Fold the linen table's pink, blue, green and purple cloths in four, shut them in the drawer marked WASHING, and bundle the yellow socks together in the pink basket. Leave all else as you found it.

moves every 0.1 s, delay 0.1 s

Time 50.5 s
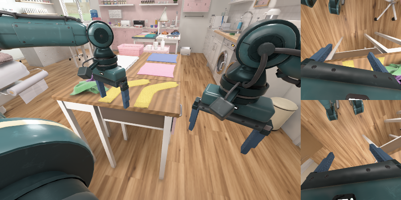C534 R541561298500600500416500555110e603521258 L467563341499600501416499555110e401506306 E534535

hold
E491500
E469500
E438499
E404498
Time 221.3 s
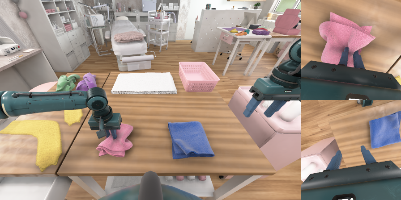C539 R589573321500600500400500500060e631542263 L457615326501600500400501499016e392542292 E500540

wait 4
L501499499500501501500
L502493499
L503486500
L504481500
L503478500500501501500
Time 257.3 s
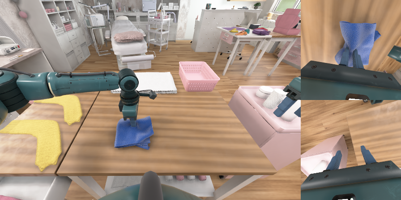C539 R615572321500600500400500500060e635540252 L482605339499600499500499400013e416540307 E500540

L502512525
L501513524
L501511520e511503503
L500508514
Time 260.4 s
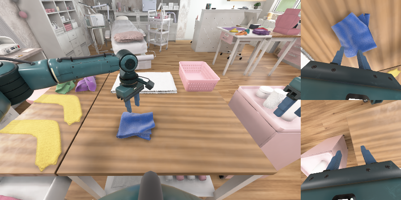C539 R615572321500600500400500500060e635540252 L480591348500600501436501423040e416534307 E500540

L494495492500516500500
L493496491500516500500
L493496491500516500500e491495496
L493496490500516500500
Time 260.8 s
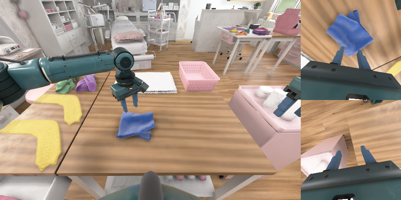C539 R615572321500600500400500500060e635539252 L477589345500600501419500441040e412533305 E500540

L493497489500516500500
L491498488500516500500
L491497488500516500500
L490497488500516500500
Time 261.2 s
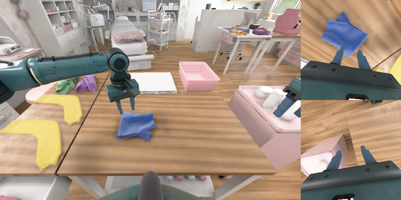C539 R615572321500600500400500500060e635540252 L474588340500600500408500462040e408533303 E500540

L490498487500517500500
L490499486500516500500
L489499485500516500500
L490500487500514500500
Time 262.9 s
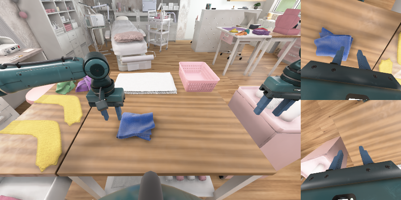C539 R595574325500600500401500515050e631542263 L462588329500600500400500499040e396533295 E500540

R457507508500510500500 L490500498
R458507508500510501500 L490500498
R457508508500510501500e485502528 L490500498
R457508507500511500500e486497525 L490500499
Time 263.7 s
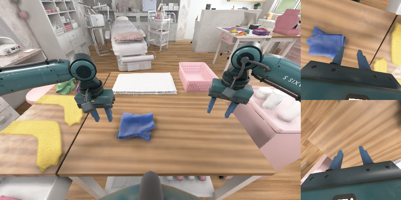C539 R558581330500600499410500544050e617545287 L454588328500600500400500499040e389534289 E500540

R458509507501510500500e475498526 L490499498
R458510507501511500500 L490499498
R458511506500511500500 L490500498
R457511506500511501500 L491500499
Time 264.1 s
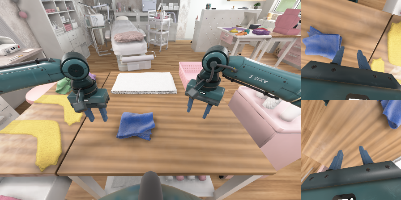C539 R541585333501600500418501558050e605545297 L449587327500600500400500499040e386534286 E500540

R458510506500511501500 L491501499
R459510505500510500500 L491500499
R458511505501510500500 L492500499
R458513506501510500500 L492500499
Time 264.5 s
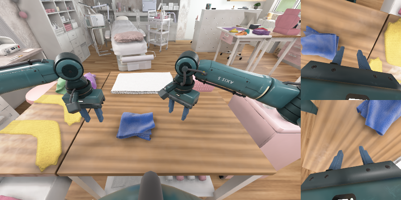C539 R522590335500600500429500570050e591547306 L446587326500600500400500499040e384534283 E500540

R458514505500511500500 L491500498
R461517505500512500500 L490500498
R465522504501513501500 L489500498
R475529503501512501500 L489500498
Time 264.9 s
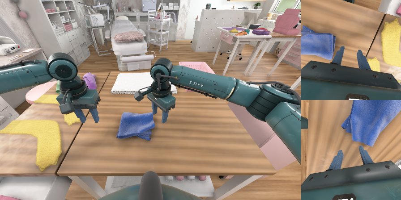C539 R506597337500600500442501582050e576551310 L442587326500600500400500499040e382534280 E500540

R488535501501508500500 L488500498
R497535500500504500500 L490500499
R500528500 L493499499
R500517500 L496499500
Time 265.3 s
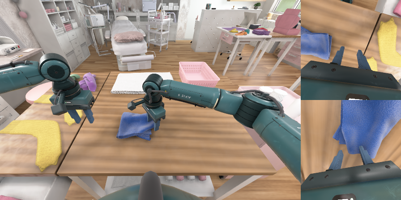C539 R502611337500600499449501586050e572557310 L437587325500600500400500499040e379535277 E500540

R500508500 L499500500
hold
hold
L500500500
R500500500500500500460
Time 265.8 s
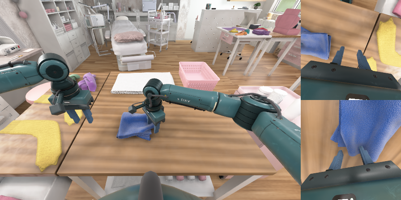C539 R502613337500600500449500586050e572558309 L437587325500600500400500499040e379535277 E500540

R500500500500500500460
R500500500500500500460
R500500500500500500461
hold
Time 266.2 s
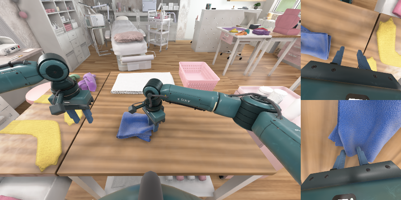C539 R502613337500600500449500586025e573558309 L437587325500600500400500499040e379535277 E500540

hold
hold
hold
hold
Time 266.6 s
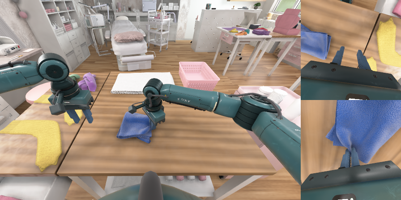C539 R502613337500600500449500586005e573558309 L437587325500600500400500499040e379535277 E500540

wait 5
R501493502500498500500
R501484504500496500500
R502475507500494500500
R503471508500493500500
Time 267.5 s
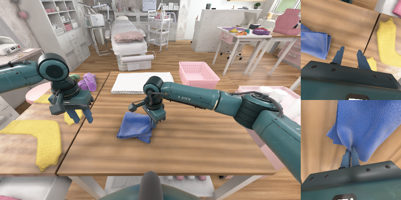C539 R503608339500600500446500584005e573555310 L437587325500600500400500499040e379535277 E500540

R504468510500492500500
R505469511500490499500
R507470513500488499500
R509471514500486500500
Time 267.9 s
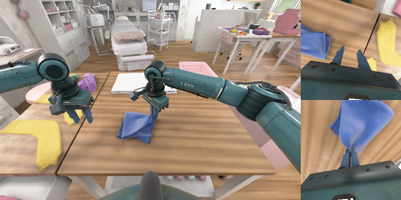C539 R505595343500600500435500576005e573547311 L437587325500600500400500499040e379535277 E500540

R512472515500484500500
R514473515500484500500
R517475515499484500500
R520478516500484500500
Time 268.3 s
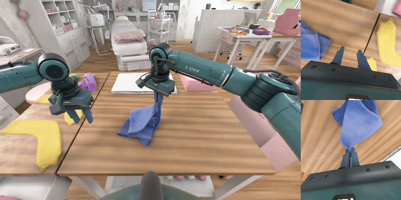C539 R510583349500600500419500559005e574541312 L437587325500600500400500499040e379535277 E500540

R523481516500484500500
R523485516500484500500
R520490513500487499500
R515495509500491499500
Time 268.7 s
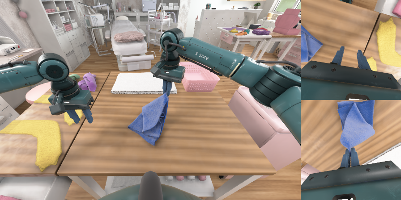C539 R519576356500600500408500539005e578537311 L437587325500600500400500499040e379535277 E500540

R507498505500495500500
R502499502
hold
hold
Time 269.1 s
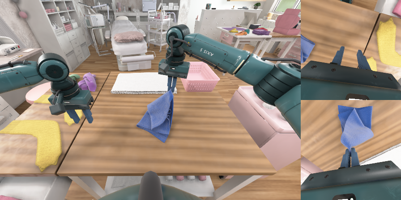C539 R522575358500600500406500534005e578536311 L437587325500600500400500499040e379535277 E500540

hold
hold
hold
hold
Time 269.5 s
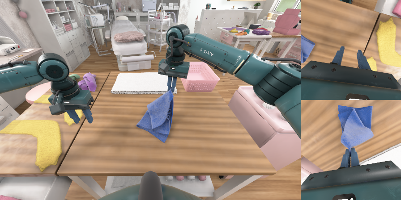C539 R522575358500600500406500534005e578536311 L437587325500600500400500499040e379535277 E500540

hold
hold
hold
L502500500
R500500500500498502500 L510500500500503500500
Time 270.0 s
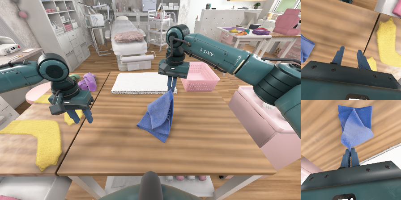C539 R522575358500600500406500534005e578536311 L437587325500600500400500499040e379535277 E500540

R500500500501497504500 L522500501501506500500e509495513
R501500500501496507500 L534501501502510499500
R501500500502496509500 L543502501503512499500
R500500500502495509500 L547504501503513499500
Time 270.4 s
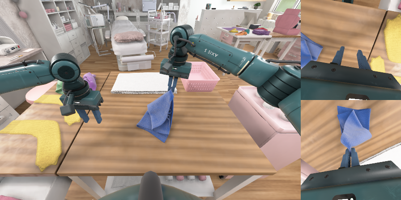C539 R522575358491600501405491529005e582538309 L450588326501600503401501512040e386534285 E500540

R500500500502494509500 L547505501503514498500
R500500500502494510500 L546506502504515498500
R500501500502494511500 L546507501504515498500e530500524
R500500500502494511500 L546509501504516498500
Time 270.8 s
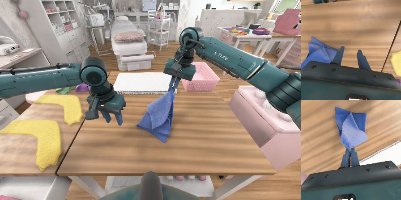C539 R522575358477597503405477520005e588541307 L471590327504600507406501533040e398534297 E500540

R500500500502494511500 L545510501504516498500
R500500500502494511500 L545511500504516498500
R500501500502494511500 L544512501504516498500
R500500500502494512500 L543515500504515498500
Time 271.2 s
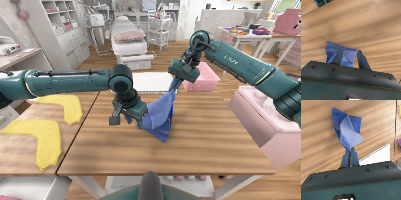C539 R522575358461592503408461511005e593546305 L490595327508599511417501555040e412537305 E500540

R500500500502494512500 L541518500503511498500e533509512
R500500500502494511500 L537524500501506499500e532511510
R500500500502494510500e506510495 L532529500e531514508
R500500500501495508500 L524526499
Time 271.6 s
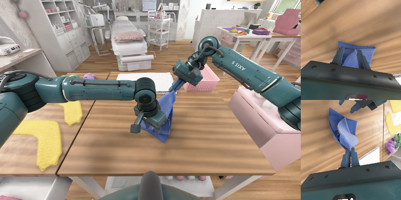C539 R522576358447584501416447502005e597551302 L506606328511599512423500564040e426543310 E500540

R501502500500497505500 L515520499
R500498500 L507508500
L502503500
hold
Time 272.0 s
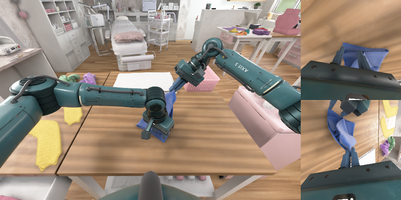C539 R522575358443582499418443500005e598552301 L510610327511599513423500564040e430545311 E500540

hold
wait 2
L499505501498500502500
L499510502495500505500
L499513503493500506500
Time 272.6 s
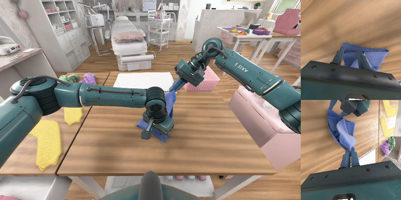C539 R522575358443582499418443500005e598552301 L510612328509599511423500564040e432546311 E500540

L499511502494500505500
L499506501496500503500
L500502501
hold
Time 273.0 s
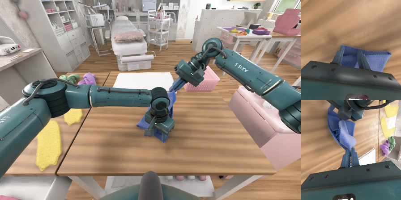C539 R522575358443582499418443500005e598552301 L509615328502600503423500564040e436548311 E500540

hold
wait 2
L500501500
L500502500
hold
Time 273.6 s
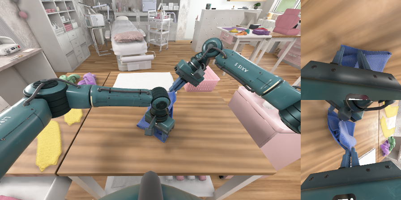C539 R522575358443582499418443500005e598552301 L509616329502600503423500564040e436548311 E500540

L500502500
L500503500
hold
hold
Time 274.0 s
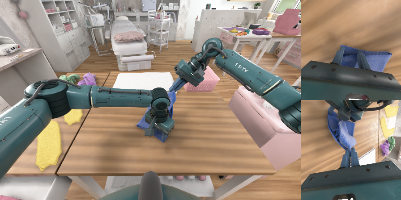C539 R522575358443582499418443500005e598552301 L509616329502600503423500564040e436548311 E500540

L500502500
hold
hold
L500502500500500500460
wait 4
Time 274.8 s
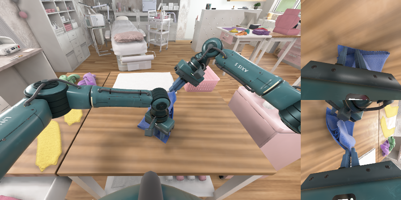C539 R522575358443582499418443500005e598552301 L509616329502600504423499564016e436548311 E500540

hold
L500503499
hold
hold
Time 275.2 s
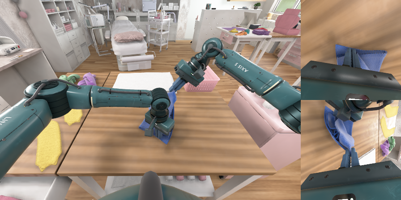C539 R522575358443582499418443500005e598552301 L509616329502600504423499564002e436548311 E500540

hold
L500503499
hold
hold
hold
L500504499
hold
L500503499
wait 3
L500496499
L500490499
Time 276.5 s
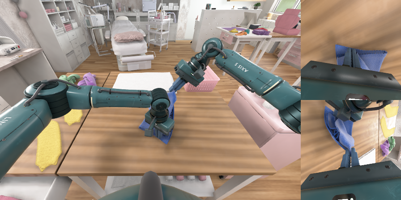C539 R522575358443582499418443500005e598552301 L509616329502600504423500564002e436548311 E500540

L500491500
hold
hold
hold
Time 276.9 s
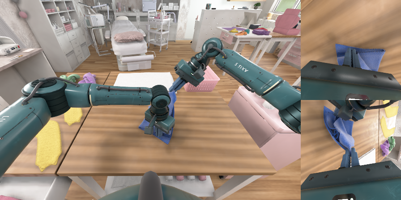C539 R522575358443582499418443500005e598552301 L509613329502600503423500564002e435547311 E500540

hold
hold
hold
hold
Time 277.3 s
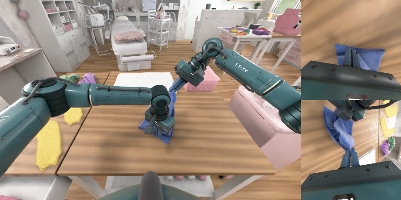C539 R522575358443582499418443500005e598552301 L509613329502600503423500564002e435547311 E500540

L506497499498504501540
L511495497497507502500
L509496498498506502500
L503498499499502501500
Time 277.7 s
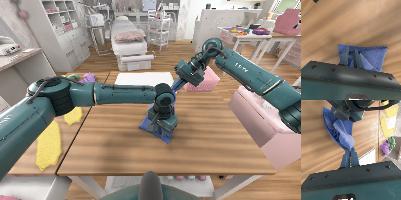C539 R522575358443582499418443500005e598552301 L512612328500600500427500569025e439546312 E500540

hold
hold
hold
hold
L504504497501493502495
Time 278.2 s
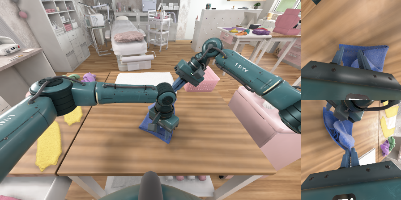C539 R522575358443582499418443500005e598552301 L512612328500600500427500569042e440546312 E500540

L507508494502487503500
L506506495502491503500
L501502498501497501500
hold
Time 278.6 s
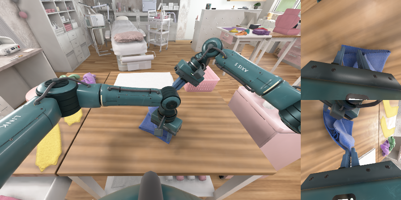C539 R522575358443582499418443500005e598552301 L514614326497600502420496560037e443547312 E500540

L500500500
hold
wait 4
L500503500
L500506500
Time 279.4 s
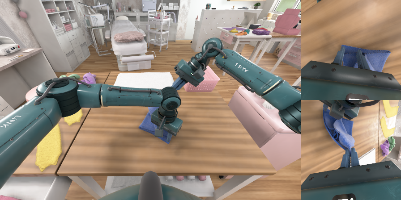C539 R522575358443582499418443500005e598552301 L514614326497600502420496560037e443547312 E500540

L500505500
hold
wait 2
L500502500
L500503500
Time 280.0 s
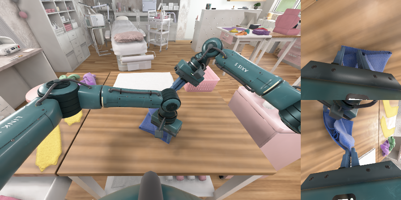C539 R522575358443582499418443500005e598552301 L514615326497600502420496560037e443548312 E500540

L500503500
L500503500
hold
hold
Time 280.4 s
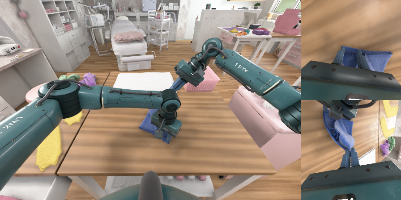C539 R522575358443582499418443500005e598552301 L514616327497600503420496560037e443548312 E500540

L500503500
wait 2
L500503500499499500490
L500503500499499500490
L500503499499500499490
L500504498499501499490
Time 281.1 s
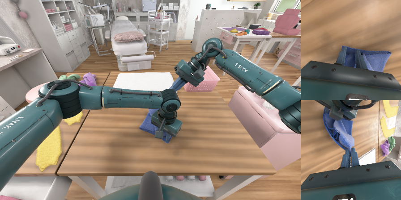C539 R522575358443582499418443500005e598552301 L514616327497600503419496559023e443548312 E500540

L500504498499500500490
L501503498499500500491
L501503498499500500493
hold
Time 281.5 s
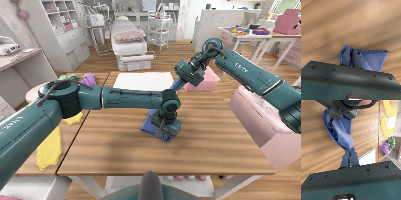C539 R522575358443582499418443500005e598552301 L514616327497600503419496559006e443548312 E500540

L500504499
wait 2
L500503499499500500490
hold
L500504498
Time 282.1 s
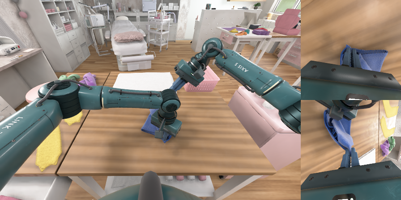C539 R522575358443582499418443500005e598552301 L514616327497600502419496559004e443548312 E500540

hold
hold
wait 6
R501498500 L496497499498499498500
R501496500 L491489499497498497500
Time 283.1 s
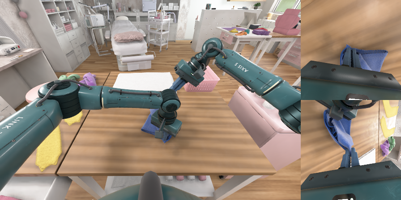C539 R522575358443582499418443500005e598552301 L514615326498600502419497558004e442548311 E500540

R502494501501499501500 L486481501497496496500
R503492500 L484474502496494495500
R503491500 L482471502496493494500
R502491500 L482470503496493493500
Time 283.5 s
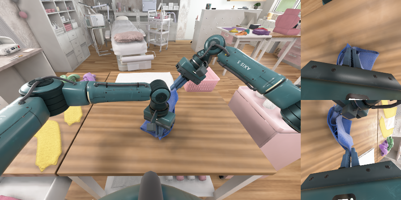C539 R523572358443582500418443499005e598551301 L507606327506600497415506552004e431545311 E500540

R502490500 L482471503496494493500
R503490500 L482472503496494494500e474490494
R503489500501501500500 L482472504497494494500e474488493
R503488500502501500500 L482472505499493494500
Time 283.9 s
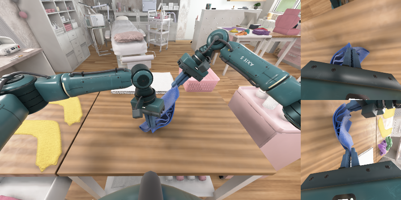C539 R524568358443582500418443499005e599549301 L499593328516598493411517543003e419541308 E500540

R502488500503501500500 L482472506500493494500
R502488500503502500500 L481472508501494494500
R502487499503502500500 L481474509501494494500
R502486499503502499500 L481474511501493494500
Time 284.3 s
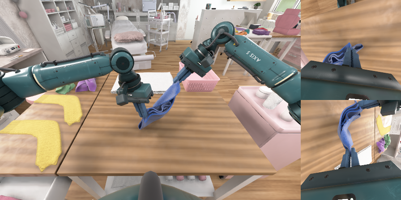C539 R525562358443582505418443499005e600546301 L491581331526597496410525535003e409538304 E500540

R502486499503502499500 L481474512501493494500
R502486499503502500500 L481474513502494494500
R502485499503502500500 L482474513502494494500
R502484499503502499500 L483473514501493494500
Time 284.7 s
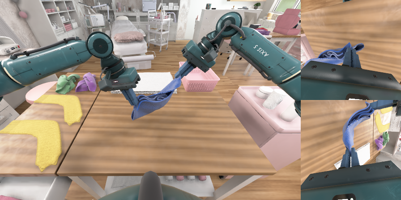C539 R526556357444582511417444499005e602544300 L483570336534594501409533527003e401536299 E500540

R501483499503502499500 L485472514501493494500
R501482499503502500500 L487471515502493493500e490489492
R502482499504502500500 L489470515503492493500e490491492
R502481499505503499500 L491469515504491494500e492491493
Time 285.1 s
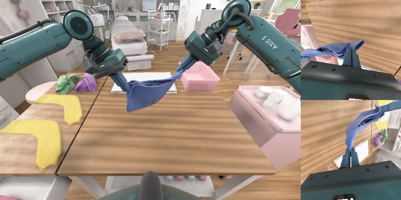C539 R527549357445582517417445499005e602540300 L478558342543590508411541518003e397532295 E500540

R501479498506504498500 L493469514505490495500
R501478498507504498500 L494468514507490496500
R502476498508504498500 L494467515508489496500
R502476499508505498500 L495467516508489496500
